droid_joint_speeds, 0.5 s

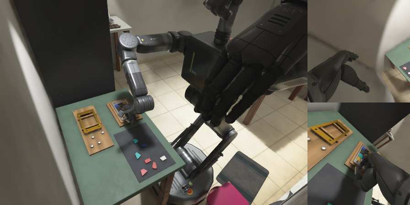R joints 96 8 -119 94 -92 100 -8, 410 -95 43, 0 -3 -100, 6 -100 3, 7, tips 18 31 107, 18 62 108, 6 44 65, -10 42 58, -21 41 52. L joints -17 138 45 59 122 -87 6, 456 400 578, 0 0 -100, -100 0 0, 96, tips 15 12 123, 21 -106 124, 4 -106 125, -13 -107 122, -28 -104 102. Torso joints 340. Base. Camera 689 528 756, -43 -63 -65, -85 52 6

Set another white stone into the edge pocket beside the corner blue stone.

[0.24, 0.55, -0.32, 0.80, -0.98, -0.46, -0.86, 1.00, 0.000, 0.000, 0.000, 0.000, 0.000, 0.000, 0.000, 0.000, 0.000, 0.000, 0.000, 0.000, 0.000, 0.000, 0.000, 0.00, 0.01, 0.01, -0.03, 0.01, -0.02, -0.01, 0.00, 0.000, 0.000, 0.000, 0.000, 0.000, 0.000, 0.000, 0.000, 0.000, 0.000, 0.000, 0.000, 0.000, 0.000, 0.000, -0.006, 0.000, 0.000, 0.000]
